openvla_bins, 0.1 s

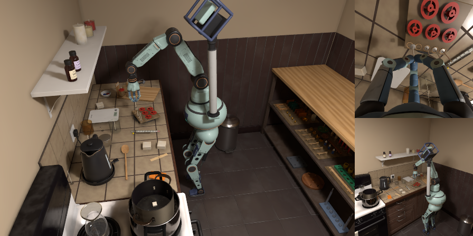R -310 -133 1907, 1 82 57, 17 56 -81, 0, tips 0 -8 146, 8 4 147, -7 4 147. Base. Camera 2034, -2 -82 -57

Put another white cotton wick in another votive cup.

125 115 141 128 128 128 1 128 129 128 127 128 128 127 129 128 128 128 128
